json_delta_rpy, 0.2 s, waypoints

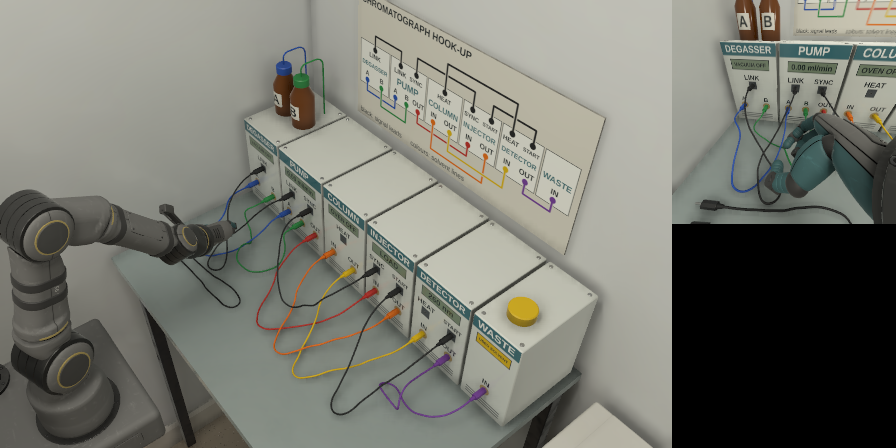R 460 183 114, 11 67 -74, 98 -21 -4, 12, tips 15 23 90, 14 56 92, 5 37 62. Base. Camera 20 -854 1163, 44 59 -68, 79 -61 -1

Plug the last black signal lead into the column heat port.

{"arm": {"position": {"x": -15.3, "y": 55.7, "z": -46.2}, "rotation": {"roll": -6.4, "pitch": -1.3, "yaw": 18.1}, "grip": 0.15, "thumb": {"thumb_x": -0.1, "thumb_y": 0.0, "thumb_z": 0.0}, "index": {"index_x": -0.1, "index_y": 0.0, "index_z": -0.1}, "middle": {"middle_x": 0.0, "middle_y": 0.0, "middle_z": 0.1}}, "base": {"forward": 0.0, "left": 0.1, "turn_left": 0.0}}
